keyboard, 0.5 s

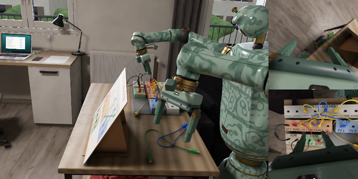R 109 412 1396, 35 93 10, 27 0 -96, 54. L 128 345 596, -19 97 -16, -62 1 79, 110. Base. Camera 582, 2 36 93, 100 -6 0

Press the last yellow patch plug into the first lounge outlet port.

R> a16 f12 s58 k6 q13 j14 x1
